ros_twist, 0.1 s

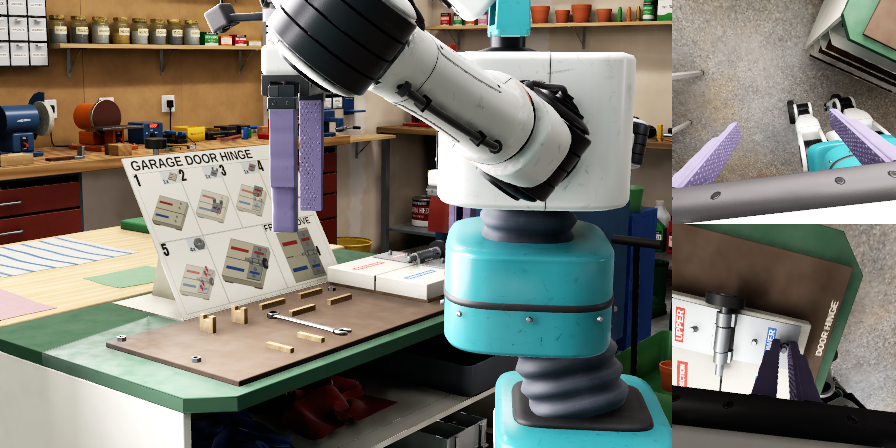R 137 -640 61, 0 0 -100, -90 44 0, 12. L 280 219 283, 0 0 -100, 0 -100 0, 128. Base. Camera 85 1201 437, 16 -97 -17, -99 -16 0

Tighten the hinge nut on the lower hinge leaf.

right_twist: {linear: {x: 0.001, y: 0.000, z: 0.000}, angular: {x: -0.02, y: 0.05, z: -1.63}}
right_gripper: {position: 0.000}
left_twist: {linear: {x: 0.000, y: 0.000, z: 0.000}, angular: {x: 0.00, y: 0.00, z: 0.00}}
left_gripper: {position: 0.128}
cmd_vel: {linear: {x: 0.000, y: 0.000}, angular: {z: 0.00}}
